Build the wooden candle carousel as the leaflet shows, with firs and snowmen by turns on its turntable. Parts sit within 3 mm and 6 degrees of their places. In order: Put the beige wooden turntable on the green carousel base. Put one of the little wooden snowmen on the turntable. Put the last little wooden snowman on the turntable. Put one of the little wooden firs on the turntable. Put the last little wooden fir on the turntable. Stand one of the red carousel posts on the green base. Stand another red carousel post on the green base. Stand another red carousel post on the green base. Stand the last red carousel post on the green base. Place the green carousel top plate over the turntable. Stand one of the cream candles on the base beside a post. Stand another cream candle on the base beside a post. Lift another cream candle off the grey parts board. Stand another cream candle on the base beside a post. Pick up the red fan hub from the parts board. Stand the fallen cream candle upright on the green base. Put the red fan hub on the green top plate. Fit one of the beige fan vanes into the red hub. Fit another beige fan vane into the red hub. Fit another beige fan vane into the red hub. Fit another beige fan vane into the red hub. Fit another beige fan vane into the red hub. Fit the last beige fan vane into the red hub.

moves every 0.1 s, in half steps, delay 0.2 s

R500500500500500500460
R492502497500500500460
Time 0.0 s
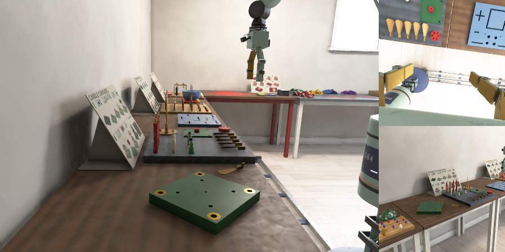C513 R586524616500600500498500600176e657362560

R481502494500500500460
R459504488500500500460
R434504483500500500460
R411508477500500500460
R399510472500498500460
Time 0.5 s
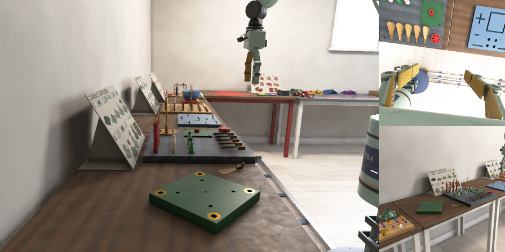C513 R580524614500600500498500600142e654363560

R392510471500498502460
R392510471500500502460
R392510471500500504460
R390510471498500504460
R392510471498498504467
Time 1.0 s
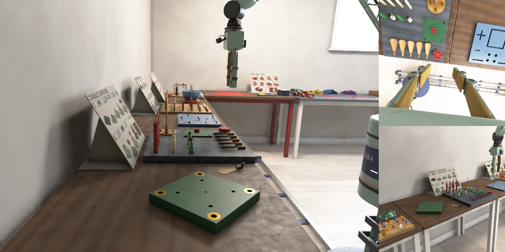C513 R553526607502600500497500600069e636372559

R392510471
R392510471
R390510471
R391510473
R390510471
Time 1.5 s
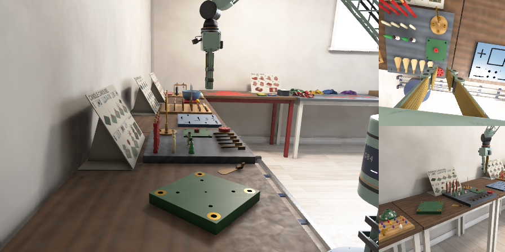C513 R521529598502600500496500600029e614387557

R392512471
R390512471
R395510473
R403510476501498506500
R417510478
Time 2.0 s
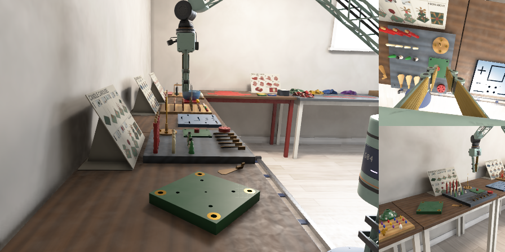C513 R492531590502600500496500600029e595404555

R432508483
R451504489
R469502493
R484502498
hold
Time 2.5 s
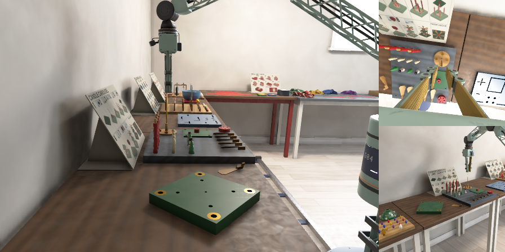C513 R476533586501600500496500600029e584417553

hold
hold
R500500500
R500512498
R500526498
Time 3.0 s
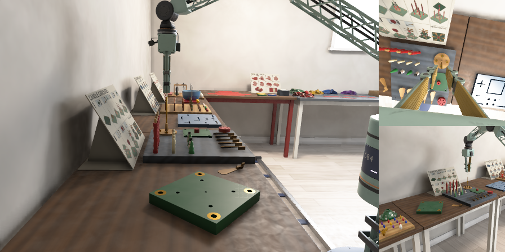C513 R475533586500600500496500600029e584416553

R500546498
R500558500
R500562500
R502562500
R502558500
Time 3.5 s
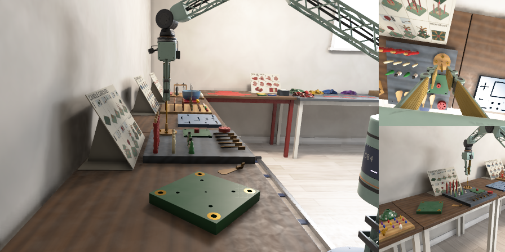C513 R475543585500600500496500600029e583419554

R500558500
R500558500
R500560500
R500558500
R498558500
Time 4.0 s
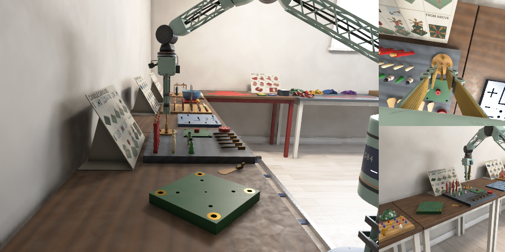C513 R476561585500600500496500600029e578427555

R500558500
R500552500
R502536500
R500524500
R500510500
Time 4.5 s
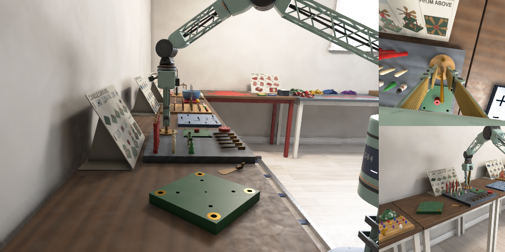C513 R475575585500600500496500600029e575434556

hold
hold
hold
hold
R500500500500500500478
hold
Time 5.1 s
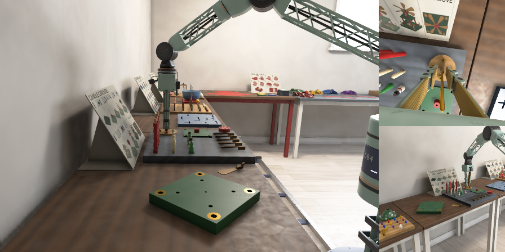C513 R476576585500600500496500600029e575434556

hold
hold
hold
hold
R500494500
R500482500
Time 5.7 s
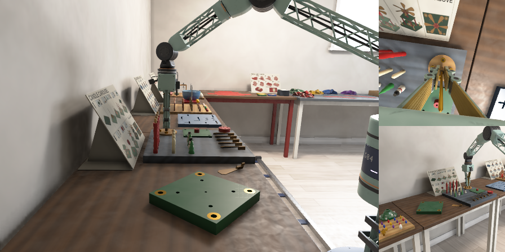C513 R476576585500600500496500600013e575434556

R500464498
R502446496
R510438483500502498500
R524438461500506498500
R536448436500508498500
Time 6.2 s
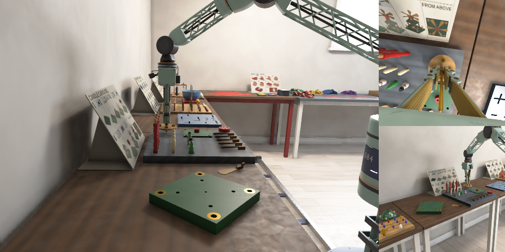C513 R476566584499600500496500600013e578427554

R546458417500508498500
R551468406500510498500
R552478402500512496500
R552484400498514496500
R548488399498514496500
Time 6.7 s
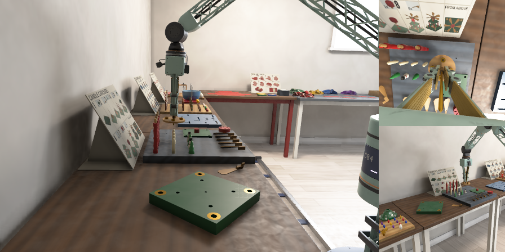C513 R488556562498600501505499600013e587408541

R548490399498514496500
R546490397498514496500
R543492395498516496500
R539494393498516496500
R535496394498516496500
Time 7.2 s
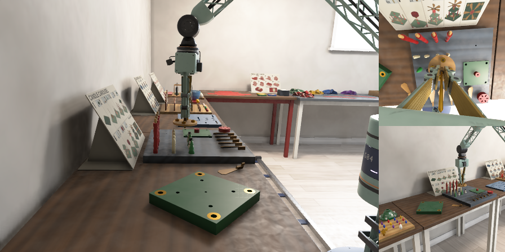C513 R501553535498600501519499598013e595397525

R533496392496516496500
R531498390496518498500
R527498389498518498500
R523500389498516498500
R519502389498516498500
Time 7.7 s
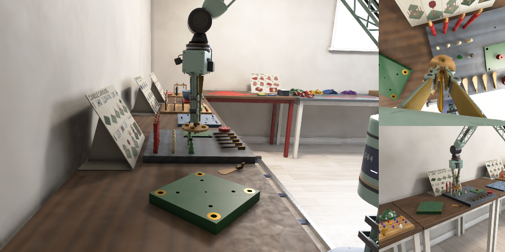C513 R509552506499600501535499594013e600391509

R517502390496516498500
R513502388496516498500
R509504389498516500500
R506506387498516500500
R506508387498514500500
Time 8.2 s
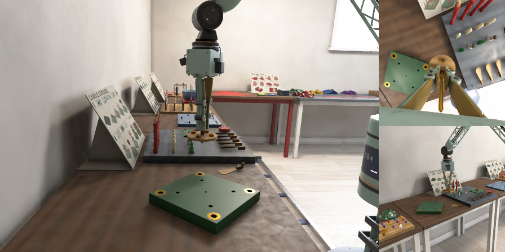C513 R513553479500600501548499588013e602391496

R502510387496512500500
R500514387496512500500
R499518390496512500500
R497526396498512500500
R496534406498510500500
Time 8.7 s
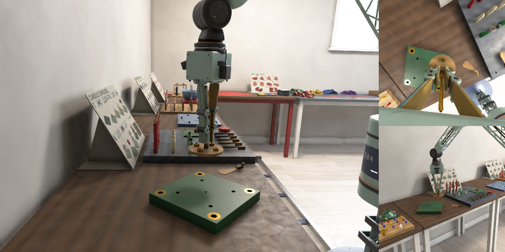C513 R514556446500600502560499580013e601398475

R498542426496506502500
R497546452496504502500
R498540476
R497530492
R500516500
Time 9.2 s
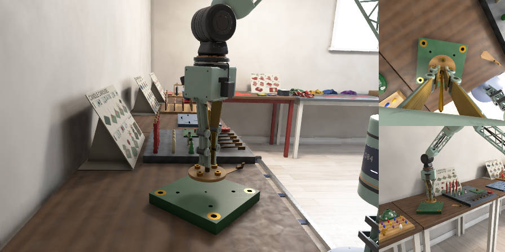C513 R514567429500600502564499577013e597407464

hold
hold
R500500500
R500502500500502500500
hold
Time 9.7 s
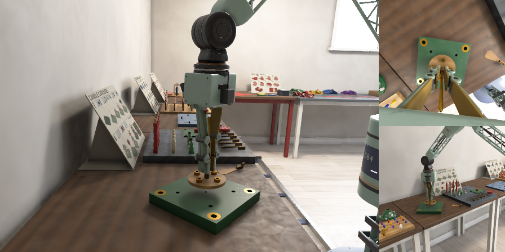C513 R514569429500600500564500577013e596407464

hold
R498502500
R498506502498500500500
R498508502
R500508502
R500510500
